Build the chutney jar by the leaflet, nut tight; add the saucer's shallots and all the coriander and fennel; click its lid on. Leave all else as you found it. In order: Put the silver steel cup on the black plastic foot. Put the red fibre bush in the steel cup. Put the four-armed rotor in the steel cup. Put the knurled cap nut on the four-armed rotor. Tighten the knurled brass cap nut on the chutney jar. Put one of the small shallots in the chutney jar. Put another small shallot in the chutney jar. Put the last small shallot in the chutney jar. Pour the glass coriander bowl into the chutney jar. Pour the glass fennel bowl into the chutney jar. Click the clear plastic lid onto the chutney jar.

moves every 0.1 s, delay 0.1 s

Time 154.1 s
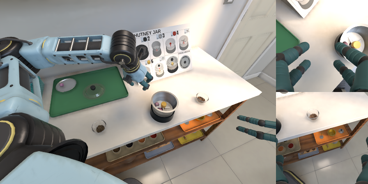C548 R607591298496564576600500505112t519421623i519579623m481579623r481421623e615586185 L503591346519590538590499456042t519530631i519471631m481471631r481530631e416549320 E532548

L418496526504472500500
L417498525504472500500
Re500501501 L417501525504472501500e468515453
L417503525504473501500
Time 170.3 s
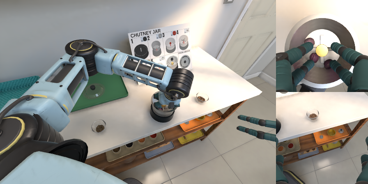C548 R607591298496564576600500505112t519422623i519578624m481579623r481422624e615586186 L535614334501593538600500499028t519522631i519477631m481478631r481522631e461555334 E532548

Rt500510506i500490506m500490506r500510506
hold
hold
hold
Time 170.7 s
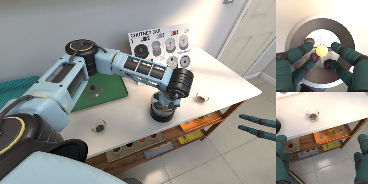C548 R607591298496564576600500505112t519434631i519567631m481567631r481433631e615586186 L535614334501593538600500499028t519522631i519477631m481478631r481522631e461555334 E532548

hold
R513505509498507500500t500512500i500487500m500487500r500513500 L499481500
R527513519495514500500 L498461500e498481500
R542528530492524501500t500512500i500488500m500488500r500512500e498514542 L495438501501501500500e495470499
R550541537490531501500t500501500i500497500m500497500r500503500e494519553 L489424503502501500500
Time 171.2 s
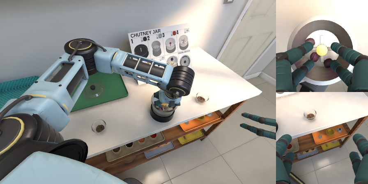C548 R611594301502566575600501497095t519445631i519556631m481556631r481444631e615588191 L535609334501593538600499499028t519522631i519477631m481478631r481522631e460551334 E532548

R553552539488536502500t500508501i500489502m500489502r500510502e490523560 L480418505503502500500
R552555539488538502500t500504500i500495500m500496500r500504500 L470416508504502500500e472462494
R545549534490532502500 L457420511504502501500e460460490
R536539528492525501500i500501499r500499499 L446427514505502501500e448464486
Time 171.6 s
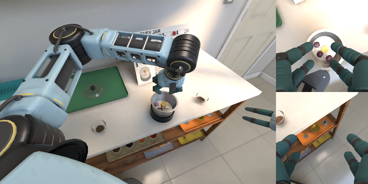C548 R628609312524575561593502462081t519451632i519548632m481549632r481451632e611594209 L529584336502591541600499497028t519522631i519477631m481478631r481522631e452540332 E532548

R524524517t500510500i500486500m500486500r500514500 L435438517505502501500e436473481
R512512509498508500500t500500499i500500499m500501500r500499500 L426449519505502500500e429488477
Rt500498500i500502500m500502500r500499500 L419462521504502500500
R501501500m500506499r500494499 L415474523504502500500
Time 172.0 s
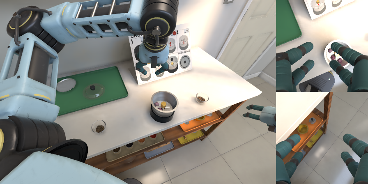C548 R636617318532579552585500448070t519456631i519542632m481543632r481457632e610594215 L513567340503589545600499494028t519522631i519477631m481478631r481522631e438534328 E532548

Ri500504500 L412487524504502501500
L411499525505502501500
L411510525505502501500
L413521524505502501500
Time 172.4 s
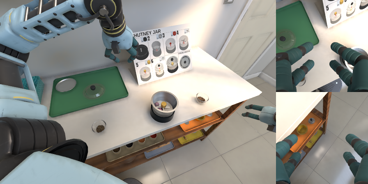C548 R637617318533579552585500447082t519451631i519549631m481549631r481451631e610595216 L488561348505587549600499491028t519522631i519477631m481478631r481522631e414541317 E532548

L416532523505502501500
L420541521505501501500
L425551519505501501500e466538424
L432558517505501501500e475534426
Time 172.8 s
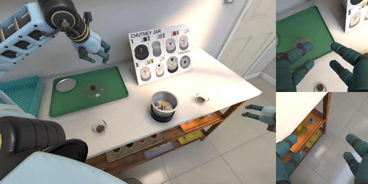C548 R637617318533579552585500447082t519451631i519549631m481549631r481451631e610595216 L463569356507585553599499488028t519522631i519477631m481478631r481522631e397555298 E532548

L444560513504502501500e484526436
L456555510e491518451
L470544506502501501500e495511466
L481532503
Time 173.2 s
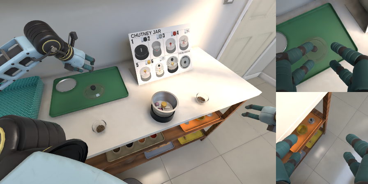C548 R637617318533579552585500447082t519451631i519549631m481549631r481451631e610595216 L445586361508583556599499487028t519522631i519477631m481478631r481522631e390564278 E532548

L490519501
hold
hold
hold
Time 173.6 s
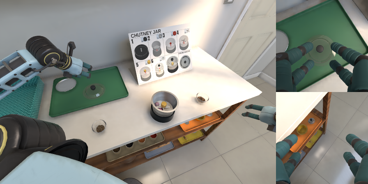C548 R637617318533579552585500447082t519451631i519549631m481549631r481451631e610595216 L440594363508582556599500486028t519522631i519477631m481478631r481522631e390565272 E532548

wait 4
L501499498
hold
hold
hold
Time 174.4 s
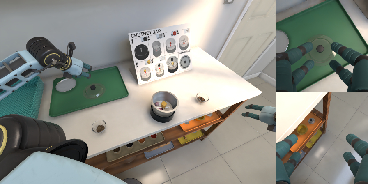C548 R637617318533579552585500447082t519451631i519549631m481549631r481451631e610595216 L440594362508582557599500487028t519522631i519477631m481478631r481522631e390565272 E532548

L500499499 B500500501
B499499509
B497497524
B495495541
B493493555
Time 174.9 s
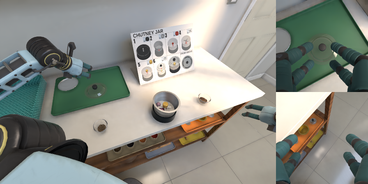C548 R637617318533579552585500447082t519451631i519549631m481549631r481451631e610595217 L440594362508582556599500487028t519522631i519477631m481478631r481522631e389565269 E532548

B491492566
B491491572
B491491572
B492492566
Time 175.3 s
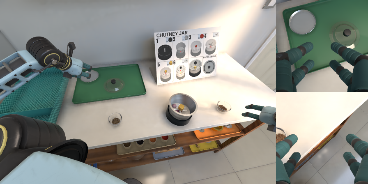C548 R637617318533579552585500447082t519451631i519549631m481549631r481451631e610595216 L440594362508582557599500487028t519522631i519477631m481478631r481522631e390565272 E532548

B493493557
B494495543
B496497526
hold
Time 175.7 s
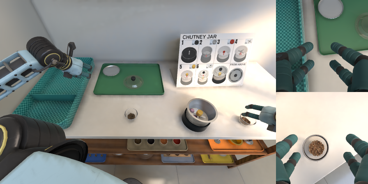C548 R637617318533579552585500447082t519451631i519549631m481549631r481451631e610595217 L440594363508582557599500486028t519522631i519477631m481478631r481522631e390565273 E532548

hold
hold
hold
hold
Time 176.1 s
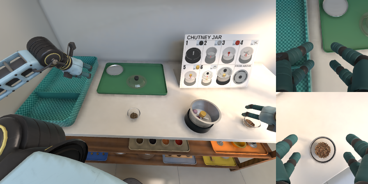C548 R637617318533579552585500447082t519451631i519549631m481549631r481451631e610595216 L440594363508582556599500486028t519522631i519477631m481478631r481522631e390565272 E532548

R499510498
R499521498
R499532498
R500536498
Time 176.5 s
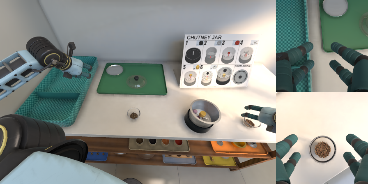C548 R637620318533579552585500447082t519451631i519549631m481549631r481451631e610596215 L440594363508582557599500487028t519522631i519477631m481478631r481522631e390565272 E532548

R500533498
R500527498
R500517499
hold
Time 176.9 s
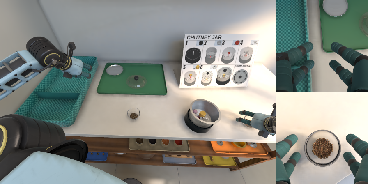C548 R637630318533579552585500447082t519451631i519549631m481549631r481451631e608598214 L440594363508582557599500487028t519522631i519477631m481478631r481522631e390565272 E532548

hold
hold
hold
Rt500511500i500489500m500488500r500512500
Rm500487500
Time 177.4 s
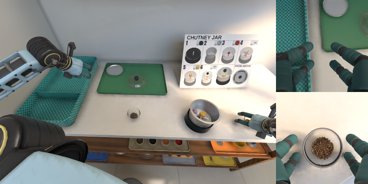C548 R637631318533579552585500447082t519451631i519549631m481549631r481451631e608598214 L440594363508582557599500487028t519522631i519477631m481478631r481522631e390565273 E532548

Rt500511499i500489499r500513500
Rt500511499i500489499m500487500r500513500
Rt500512500i500488500m500488500r500513500
Rt500509500i500492500m500488500r500512500
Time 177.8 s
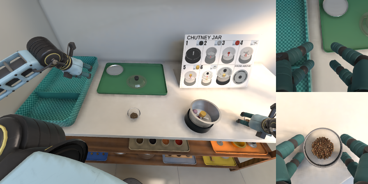C548 R637631318533579552585500447055t519465631i519536631m481539631r481460631e608598215 L440594363508582557599500487028t519522631i519477631m481478631r481522631e390565273 E532548

Rt500498500i500501500m500488500r500512500
Rt500501499i500499499m500496500r500505500
Rt500507499i500489499m500495500r500506500
Rt500514498i500481497m500489498r500511498
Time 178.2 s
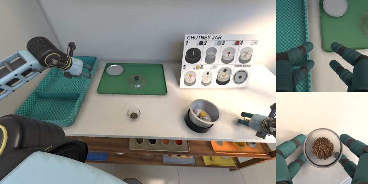C548 R637631318533579552585500447056t519465631i519538631m481533631r481467631e608598215 L440594363508582557599500487028t519522631i519477631m481478631r481522631e390565273 E532548

Rt500516497i500476495m500483496r500517496
hold
Rt500517496i500474494m500487497
Rt500516497i500475495r500506499
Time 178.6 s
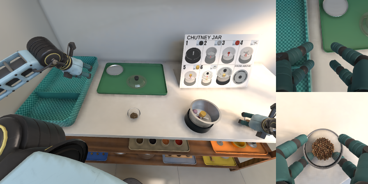C548 R637631318533579552585500447051t519468631i519535631m481527630r481476629e608598215 L440594363508582557599500487028t519522631i519477631m481478631r481522631e390565273 E532548

Ri500477495
hold
hold
hold
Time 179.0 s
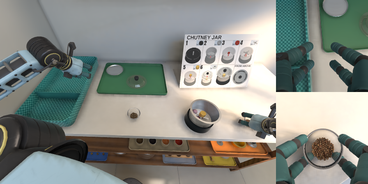C548 R637631318533579552585500447051t519469631i519535631m481527630r481476629e608598215 L440594363508582557599500487028t519522631i519477631m481478631r481522631e390565273 E532548

R499502499e506493498
Re515482496
Re522472495
Re524467496
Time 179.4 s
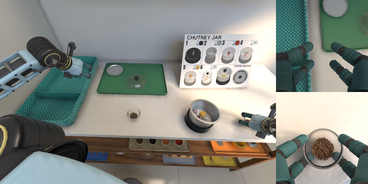C548 R637631318533579552585499447051t519469631i519536631m481527630r481476629e611594214 L440594363508582557599500487028t519522631i519477631m481478631r481522631e390565273 E532548

Re523465497
Re521464499
Re516469500
hold
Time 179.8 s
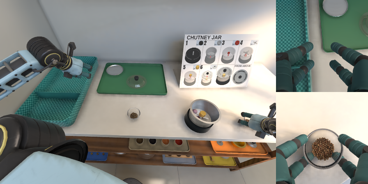C548 R637631319533579552585499447051t519469631i519536631m481527630r481476629e617586213 L440594363508582557599500487028t519522631i519477631m481478631r481522631e390565273 E532548

hold
hold
hold
hold
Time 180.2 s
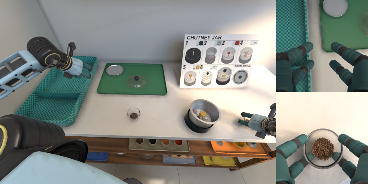C548 R637631318533579552585500447051t519469631i519535631m481527630r481476629e619581213 L440594363508582557599500487028t519522631i519477631m481478631r481522631e390565273 E532548

R499488498
R496472498500501501500
R486454499497507503500
R473445500494515505500i500476495
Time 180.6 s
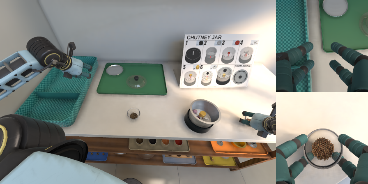C548 R635626318533579551584500446051t519469631i519535631m481527630r481476630e619579213 L440594363508582557599500487028t519522631i519477631m481478631r481522631e389565272 E532548

R458444503490525509500
R448448505487533512500
R441455506486537515500
R437461506487540516500
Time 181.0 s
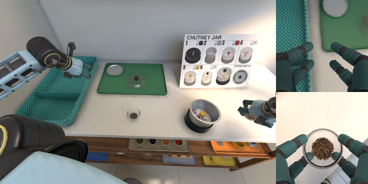C548 R622610319535588532565502424050t519468631i519535631m481527630r481476630e617576227 L440594363508582557599500487028t519522631i519477631m481478631r481522631e390565272 E532548

R435468506488541518500e471476563
R435473506490541519500e472470555
R436478506492541520500e474467546
R438482506494541521500e477468536
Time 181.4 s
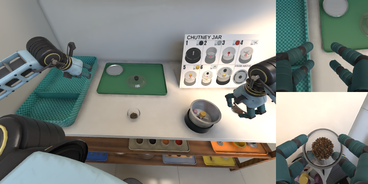C548 R603602321526596509527501404050t519468631i519535631m481527630r481476630e609568244 L440594362508582557599500487028t519522631i519477631m481478631r481522631e390565272 E532548

R439487506497541522500e481473527
R442491505499541522500e486478519
R446496504501539521500e491488511
R452501503503536521500
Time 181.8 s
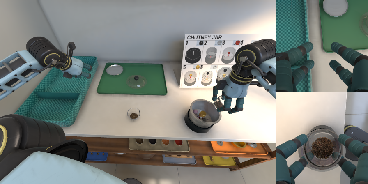C548 R584599323505600500485501401050t519468631i519535631m481527630r481476630e604561251 L440594362508582557599500487028t519522631i519477631m481478631r481522631e390565272 E532548

R468504500505526523500
R485505498508515526500
R499506496510507529500
R506507495512503530500
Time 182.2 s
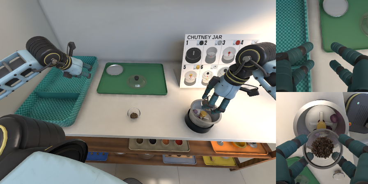C548 R576600323481598507463500407050t519468631i519535631m481527630r481476630e607565247 L440594362508582557599500486028t519522631i519477631m481478631r481522631e390565272 E532548

R509507495512501530500
R509506495512500529500
R509505495511500528500
R509504495511500526500
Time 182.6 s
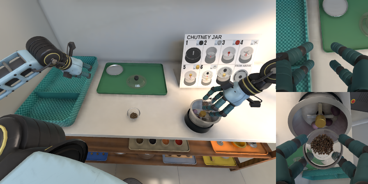C548 R577602323456588518463500407050t519468631i519535631m481526630r481476630e611572240 L440594362508582557599500486028t519522631i519477631m481478631r481522631e390565272 E532548

R510504495510501525500
R510503495510501523500
R509502495509500521500
R507501496508500519500
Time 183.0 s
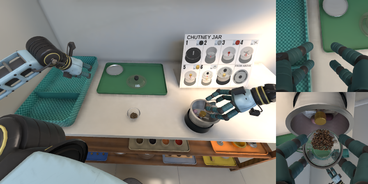C548 R580603322433569527462500407050t519468631i519535631m481526630r481476630e613580232 L440594362508582557599500486028t519522631i519477631m481478631r481522631e390565272 E532548

R507500496508500518500
R507500497508500518500
R506501496507500517500
R506501496507500517500
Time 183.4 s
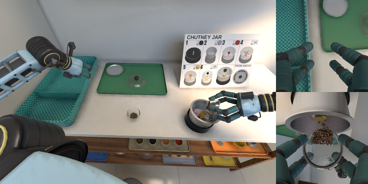C548 R581603321423555531462500407050t519468631i519535631m481526630r481476630e612584229 L440594362508582557599500486028t519522631i519477631m481478631r481522631e390565272 E532548

R506501496507500517500
R506500496507500516500
R504501497505500512500
Ri501476495m501489498
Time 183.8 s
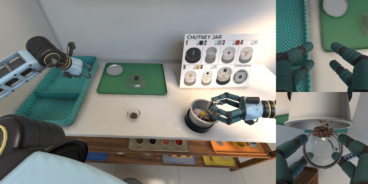C548 R583603320414538535463500407050t519468631i519535631m481526630r481476630e611588227 L440594362508582557599500486028t519522631i519477631m481478631r481522631e390565272 E532548

hold
hold
hold
Ri501477495m501489498
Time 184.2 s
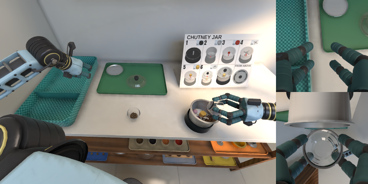C548 R583603320413534535463500407050t519468631i519535631m481527630r481476630e610589227 L440594362508582557599500487028t519522631i519477631m481478631r481522631e390565272 E532548

Ri501477495m501489498r501505500
R500499499
Ri501476494m501489497r501506499
hold
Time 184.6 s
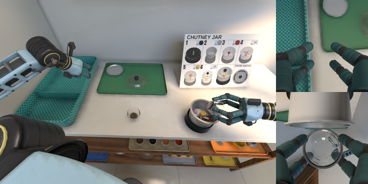C548 R583603320413534535463500407050t519468631i519535631m481526631r481475631e610589227 L440594362508582557599500487028t519522631i519477631m481478631r481522631e390565272 E532548

R499499499
Ri501477495m501489497r501506498
hold
hold
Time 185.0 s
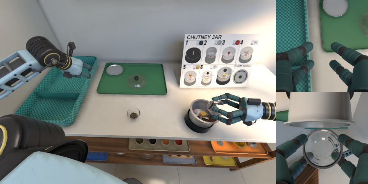C548 R583603320413534535463500407050t519468631i519535631m481526630r481475630e610589227 L440594362508582557599500487028t519522631i519477631m481478631r481522631e390565272 E532548

hold
R497497500496500489500
R493494502491500477500
R488492504486500465500
R485492504482500457500
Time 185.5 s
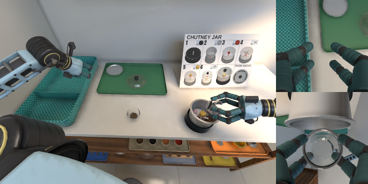C548 R582602321418547533463500407050t519468631i519535631m481526630r481475630e611587228 L440594362508582557599500487028t519522631i519477631m481478631r481522631e390565272 E532548

R484492505481500454500
R485491505481501452500
R486490505481501451500
R488489505482500452500
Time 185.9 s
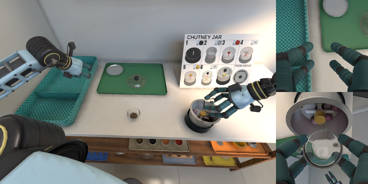C548 R577601322449584519463499407050t519468631i519535631m481526630r481475630e613575236 L440594362508582557599500487028t519522631i519477631m481478631r481522631e390565272 E532548

R495489504485498458500
R505490502488494466500i501477495m501489497r501506499
R524490500492484472500
R543491499494473476500
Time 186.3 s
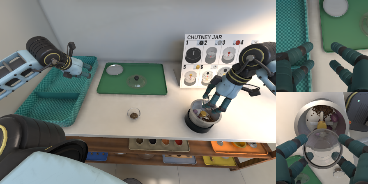C548 R577599323490599504466500406050t519468631i519535631m481526630r481475630e606562249 L440594362508582557599500487028t519522631i519477631m481478631r481522631e390565272 E532548

R559492497496463477500
R568495496498457476500
R572500494501454475500
R573505492504453475500
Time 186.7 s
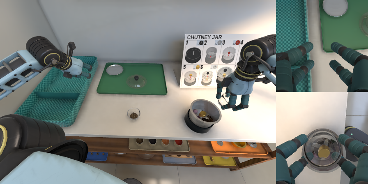C548 R598597323517598502508501400050t519468631i519535631m481526630r481475630e607555248 L440594362508582557599500487028t519522631i519477631m481478631r481522631e390565272 E532548

R573513490507453476500i501477495m501490497r501506499
R572521488509452477500i501477495m501490497r501506499
R569531486512452478500t499516496i501477495m501489497r501506499
R564541485514453480500i501477495m501489497r501506499
